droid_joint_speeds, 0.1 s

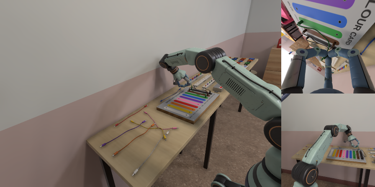R joints 20 44 50 -32 91 7, 502 -332 77, -44 -47 -76, 87 -44 -22, 4, tips 0 -11 132, 7 4 131, -10 6 133. Torso joints 87. Base. Camera 53 584 495, 66 -62 -42, -72 -69 -9

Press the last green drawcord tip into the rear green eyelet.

[-0.08, -0.02, 0.21, 0.01, -0.12, 0.16, 1.00, 0.000, 0.000, 0.000, 0.000, 0.000, 0.000, -0.010, 0.000, 0.004, 0.000, 0.000, 0.000, 0.00]
